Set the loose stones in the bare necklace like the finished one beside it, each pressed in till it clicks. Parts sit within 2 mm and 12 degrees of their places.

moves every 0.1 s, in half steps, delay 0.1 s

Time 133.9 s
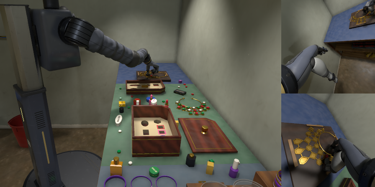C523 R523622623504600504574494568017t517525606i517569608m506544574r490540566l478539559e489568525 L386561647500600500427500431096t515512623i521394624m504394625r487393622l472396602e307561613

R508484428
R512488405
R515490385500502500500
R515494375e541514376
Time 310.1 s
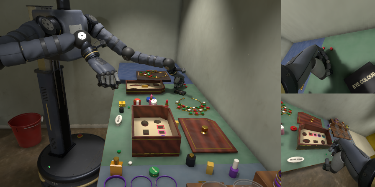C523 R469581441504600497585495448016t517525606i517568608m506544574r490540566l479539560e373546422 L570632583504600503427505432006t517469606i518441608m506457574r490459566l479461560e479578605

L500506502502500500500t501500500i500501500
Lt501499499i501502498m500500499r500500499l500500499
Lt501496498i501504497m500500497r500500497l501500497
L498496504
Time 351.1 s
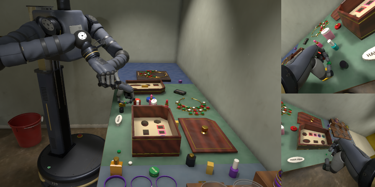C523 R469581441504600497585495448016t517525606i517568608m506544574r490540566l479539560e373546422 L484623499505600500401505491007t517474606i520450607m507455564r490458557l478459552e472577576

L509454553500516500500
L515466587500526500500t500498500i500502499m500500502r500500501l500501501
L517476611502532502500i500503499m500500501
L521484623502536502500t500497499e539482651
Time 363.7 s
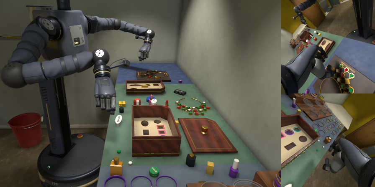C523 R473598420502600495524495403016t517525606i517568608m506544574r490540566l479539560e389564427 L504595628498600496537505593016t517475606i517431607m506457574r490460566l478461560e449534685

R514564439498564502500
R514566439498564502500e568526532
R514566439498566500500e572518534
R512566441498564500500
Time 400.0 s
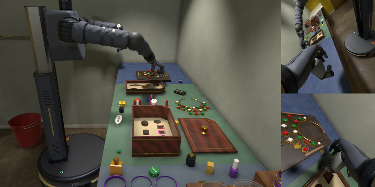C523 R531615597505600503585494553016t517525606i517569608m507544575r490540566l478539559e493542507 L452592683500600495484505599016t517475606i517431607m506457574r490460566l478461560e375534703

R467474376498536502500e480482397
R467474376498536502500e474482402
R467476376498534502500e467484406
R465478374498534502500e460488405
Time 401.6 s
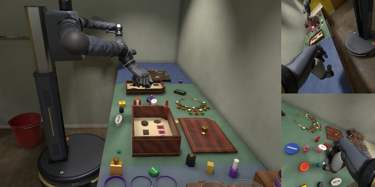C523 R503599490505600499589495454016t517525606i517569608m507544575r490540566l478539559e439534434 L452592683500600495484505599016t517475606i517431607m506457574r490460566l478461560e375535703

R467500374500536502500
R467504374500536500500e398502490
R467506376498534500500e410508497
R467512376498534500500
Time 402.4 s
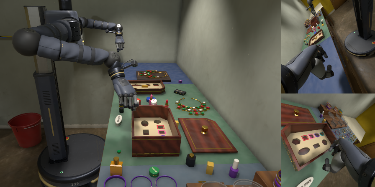C523 R489603437503600497555496416016t517525606i517569608m507544575r490540566l478539559e401533430 L452592683500600495484505599016t517475606i517431607m506457574r490460566l478461560e375534703

R471554388500530500500e494506502 Le500504498
R476570404500526500500e512506499
R482580427498522500500e528508496 Le500496500
R489578453498514500500
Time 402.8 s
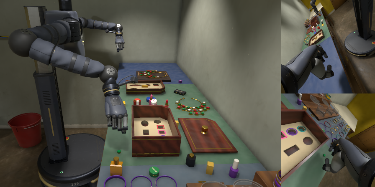C523 R483614413502600496534496406016t517525606i517569608m507544575r490540566l478539559e400534430 L452592683500600495484505599016t517475606i517431607m506457574r490460566l478461560e375535703

R495564476498506500500
R496542492
R498520500
R500508502
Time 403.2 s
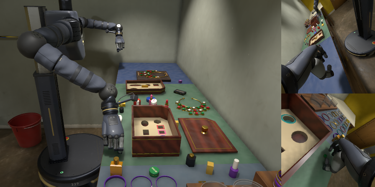C523 R481628406501600495528495404016t517525606i517569608m507544575r490540566l478539559e406535429 L452592683500600495484505599016t517475606i517431607m506457574r490460566l478461560e375534703

hold
hold
hold
hold
R502512498t501504500i501495500
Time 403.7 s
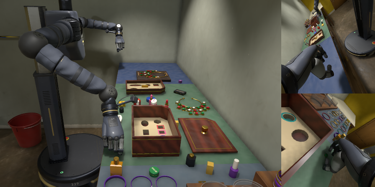C523 R481629406501600495528495404016t517525606i517569608m507544575r490540566l478539559e407535429 L452592683500600495484505599016t517475606i517431607m506457574r490460566l478461560e375534703

R504524494500502500500e532488498
R504520496t500504500i500495500e530488500
R502512500i500495500e518490499
Rt500502501i500495500e506496500
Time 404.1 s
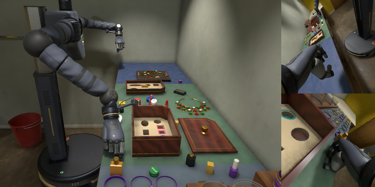C523 R482632406501600495528495404010t517529606i518564608m507544575r490540566l478539559e412534429 L452592683500600495484505599016t517475606i517431607m506457574r490460566l478461560e375534703

R498504500500500500500t501502501i501495500
Rt501503501i501495500
Rt501504500i501495500
Rt501500501i500499500
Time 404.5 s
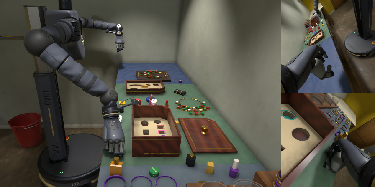C523 R482632406502600495527495404005t517531606i519558608m507544575r490540566l478539559e412534429 L452592683500600495484505599016t517475606i517431607m506457574r490460566l478461560e375534703

R498506498t500501499i500498498m500500499
R498504498t500503498i500496497m500500497r500500497l501500497
R498494498
R500482498t500503499i501495498m500500497r500500497
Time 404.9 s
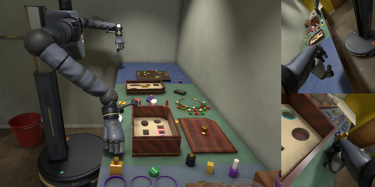C523 R482632406502600495527495404003t518532605i518558607m507544573r490540565l479539559e412534429 L452592683500600495484505599016t517475606i517431607m506457574r490460566l478461560e375534703

R500466500m500500497r500500497l501500498
R500452502
R500442502m500500497r500500497l500500498
R500438504
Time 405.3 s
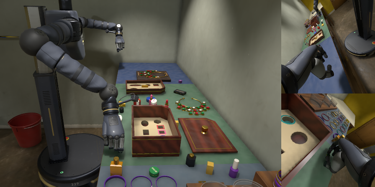C523 R482626406502600495527495404003t518533606i518558608m507544569r491540561l480539555e408533429 L452592683500600495484505599016t517475606i517431607m506457574r490460566l478461560e375534703

R503440520500494500500m500500497r499500497l500500498
R507444545500488500500
R511452579500480500500m500500497r500501498l500501498
R516462607500474500500
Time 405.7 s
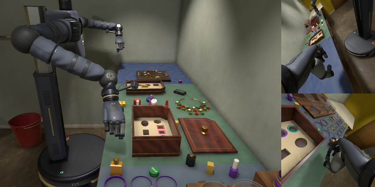C523 R483613410502600495531495405003t518533606i518558608m507544566r490540558l479539553e401531430 L452592683500600495484505599016t517475606i517431607m506457574r490460566l478461560e375534703

R519474621500470500500e504500498
R521482623500468500500m500501498r499501499l500501499e518504497
R521488623502468500500e536506498
R521492625502468500500e548506497
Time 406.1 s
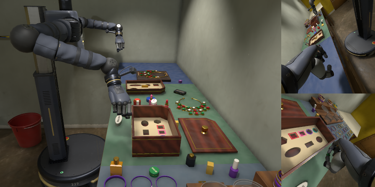C523 R486607435503600495551494414003t518533606i518558608m507544564r490541557l479541552e402530430 L452592683500600495484505599016t517475606i517431607m506457574r490460566l478461560e375534703

R519494625502470500500r500502499l500501500
R519496625500470502500
R521498625500468500500
R521500625500468500500
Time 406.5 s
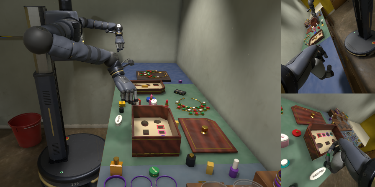C523 R490605461504600496569495427003t518534606i518558608m507545563r490543556l478542551e415531429 L452592683500600495484505599016t517475606i517431607m506457574r490460566l478461560e375534703

R519502623502468500500
R519502623502468500500
R519502625500468500500
R519504625500468500500e621512553
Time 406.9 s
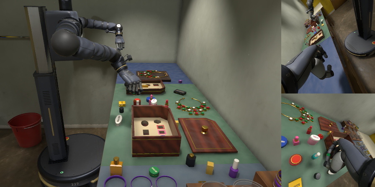C523 R494605488505600497584495446003t518534606i518558608m507545563r490543556l478542551e437534433 L452592683500600495484505599016t517475606i517431607m506457574r490460566l478461560e375534703

R521506625502468500500e618506567
R521506623502470500500e610510575
R519508623500470502500e601516582
R519508625500468500500e591514586
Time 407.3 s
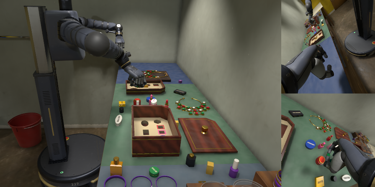C523 R499606515505600498594495466003t518534606i518558608m507545563r490543556l478542551e462536447 L452592683500600495484505599016t517475606i517431607m506457574r490460566l478461560e375534703

R519506625500468500500e581514593
R519508625500468500500e571512592
R519510625502468500500e561508594
R519510623502470500500e550510595
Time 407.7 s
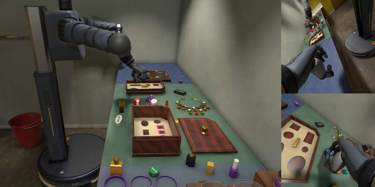C523 R502608542505600499599495489003t518534606i518558608m507545563r490543556l478542551e480540467 L452592683500600495484505599016t517475606i517431607m506457574r490460566l478461560e375534703

R519512623502470500500e542508595
R519514623502468500500
R519514623500468498500
R519514623500468498500e521512591
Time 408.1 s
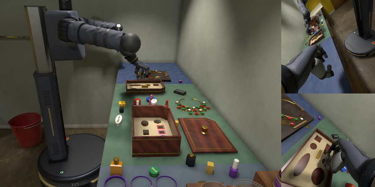C523 R506611568504600501599496512003t518534606i518558608m507545563r490543556l478542551e490541487 L452592683500600495484505599016t517475606i517431607m506457574r490460566l478461560e375534703

R521516621502468500500e515508593
R521518621502470500500e509508591
R521522621502470498500e502512594
R519524617502470498500t498502499i501494497
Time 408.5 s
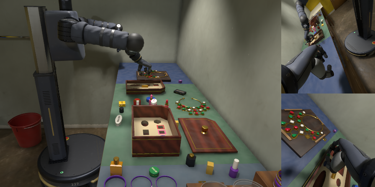C523 R510615595504600501594496534003t518534606i518558608m507545563r490543556l478542551e493544508 L452592683500600495484505599016t517475606i517431607m506457574r490460566l478461560e375534703

R516526601502474500500
R513526581502478500500
R511526553500486498500
R508524529500492498500
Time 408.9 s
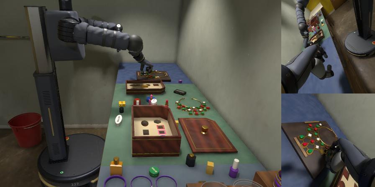C523 R513620617504600502585496552003t517534606i518558608m507545563r490543556l478542551e491548525 L452592683500600495484505599016t517475606i517431607m506457574r490460566l478461560e375534703

R505522510e495508514
R504516502
R500510498
R500508498
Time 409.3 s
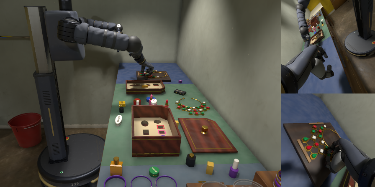C523 R515624621504600502583495555003t516534606i518558608m507545563r490543556l478542551e490550530 L452592683500600495484505599016t517475606i517431607m506457574r490460566l478461560e375534703

hold
hold
R500500500t500501499i501495498
Ri500498499
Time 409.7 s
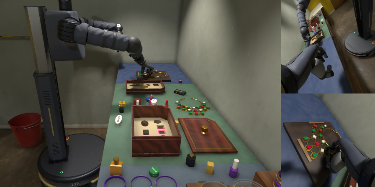C523 R514625621504600503583495555003t516533606i518558608m507545563r490543556l478542551e490550530 L452592683500600495484505599016t517475606i517431607m506457574r490460566l478461560e375534703

R500498500t500499500i500501500
R500496498t500498500i500502500
R502490496t500496501i500504500
R502484496t500496500i500504500
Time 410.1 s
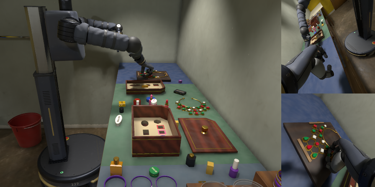C523 R514625621504600503583495555005t516532606i518559608m507545563r490543556l478542551e490550530 L452592683500600495484505599016t517475606i517431607m506457574r490460566l478461560e375534703

R500486496i499505500m500499502r500499502l500499501
R500494498t500500499m500499506r500498504l501498503
Rt501501500i500501499r500497505l501498506
Rm500500506r500499506l500500504
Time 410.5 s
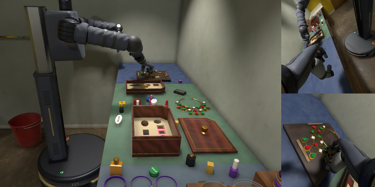C523 R515623621504600503583495555011t516529606i518565608m507544565r490542558l478541552e490549529 L452592683500600495484505599016t517475606i517431607m506457574r490460566l478461560e375534703

Rt501504500i501495500m499500507r500499507l501499505
R500502500t500505500i500495500
Rt500504500i500495500
Ri500495500l500500501
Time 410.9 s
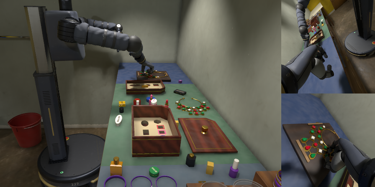C523 R515623621504600503583495555005t517532606i518561608m506543574r490540566l479539559e490549529 L452592683500600495484505599016t517475606i517431607m506457574r490460566l478461560e375534703

Rt500501500i500495500
R500500500t500502500i501495500
Rt500503500i501495500
R500502500t500503500i501495500
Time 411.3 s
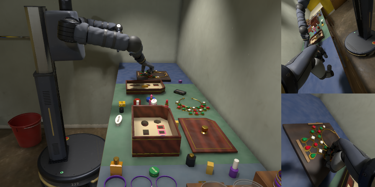C523 R515623621504600503583495555000t517535606i519556608m506543574r490540566l479539560e490549529 L452592683500600495484505599016t517475606i517431607m506457574r490460566l478461560e375534703

Rt500503500
R500508500t500503500i500498499
R500512500t500504500
R498516498t500504500
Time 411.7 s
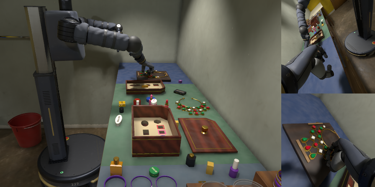C523 R515623621504600503583495555000t517539606i520551608m506544574r490540566l479539560e490550529 L452592683500600495484505599016t517475606i517431607m506457574r490460566l478461560e375534703

R500520498
R500524498500500502500t501500500i500499500
R502526498t502504498i501494498m500500497r500500498l500500498
R500526498t502508495i502491495r500500497l501500497
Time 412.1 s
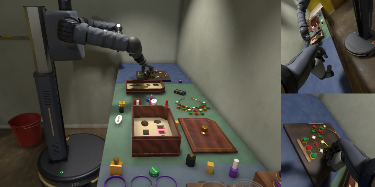C523 R515624621505600504583494555000t517541605i519552607m506544575r490540566l479539560e490551529 L452592683501600495484505599016t517475606i517431607m506457574r490460566l478461560e375534703

Rt502510495i502490495m500500497r500500497
Rm500500497r500500497l501501497
Rt502510496m500500497r500500497
R500520498i502491496l500500498
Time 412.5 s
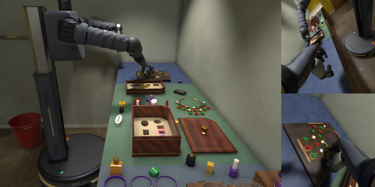C523 R515624621504600504583494555000t517540604i520551605m506544570r490540562l479540556e490551529 L452592683500600495484505599016t517475606i517431607m506457574r490460566l478461560e375534703

R500504498t501502502i500500502m500499500r500501500l501500500
R500484498t498485510i497517508m500500502r500500502l500500502e504482496
R496466500t498470511i496530510m500501503r500501504l500500503e506472496
R490448501i497528507m500501503r500500504l500500503e506470492
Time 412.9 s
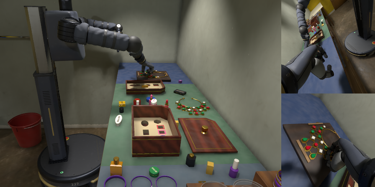C523 R515622621504600503583495555004t516533611i518560611m506544570r490540563l479540556e490550529 L452592683500600495484505599016t517475606i517431607m506457574r490460566l478461560e375534703

R474430502t499484502i498518503m500500503r500500502l500500502e508460494
R461416508500498500500t499494500r500500501e508448498
R455418511l500499501
R457428510m500500501
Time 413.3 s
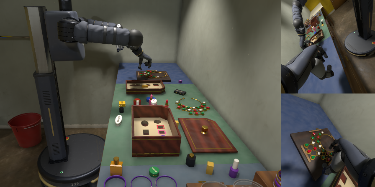C523 R509607622504600503583495556039t514510616i515584617m506544574r490540566l479540559e492541528 L452592683500600495484505599016t517475606i517431607m506457574r490460566l478461560e375535703

R466448506t501500500
R478468505
R490484503
hold
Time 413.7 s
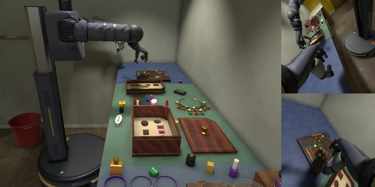C523 R502597623504600503583495556040t515510616i515584617m506544574r490540566l479539559e492535529 L452592683500600495484505599016t517475606i517431607m506457574r490460566l478461560e375534703

hold
hold
hold
hold
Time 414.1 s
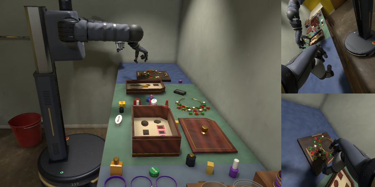C523 R502597624504600503583495556040t515510616i515584617m506544574r490540566l479539559e492535529 L452592683500600495484505599016t517475606i517431607m506457574r490460566l478461560e375534703

hold
hold
hold
hold
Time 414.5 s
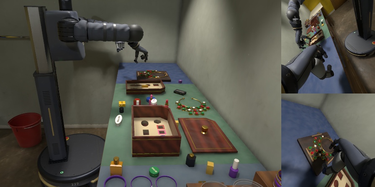C523 R502597624504600503583495556040t515510616i515584617m506544574r490540566l479539559e492535529 L452592683500600495484505599016t517475606i517431607m506457574r490460566l478461560e375534703

done
